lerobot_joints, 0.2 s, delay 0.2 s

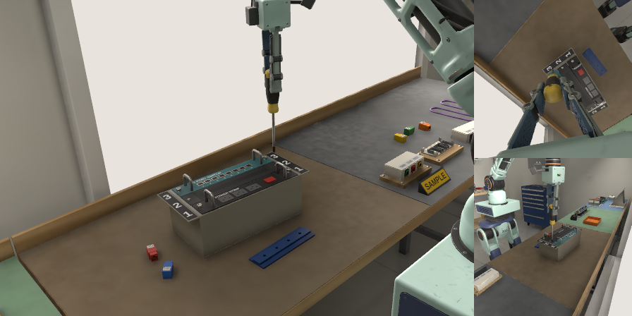R joints 2 43 -22 61 15 79 -85, 622 -146 302, -1 1 -100, -89 46 1, 31. Torso joints 451. Base. Camera -154 602 639, 70 -57 -44, -65 -76 -6
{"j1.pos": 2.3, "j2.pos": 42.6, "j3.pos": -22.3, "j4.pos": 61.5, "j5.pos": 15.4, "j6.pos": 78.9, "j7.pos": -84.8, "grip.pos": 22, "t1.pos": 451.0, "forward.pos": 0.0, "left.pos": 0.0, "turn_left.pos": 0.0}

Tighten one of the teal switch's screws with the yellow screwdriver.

{"j1.pos": 6.1, "j2.pos": 43.2, "j3.pos": -12.3, "j4.pos": 58.1, "j5.pos": 8.7, "j6.pos": 79.6, "j7.pos": -123.0, "grip.pos": 0, "t1.pos": 451.0, "forward.pos": 0.2, "left.pos": 0.0, "turn_left.pos": 0.0}
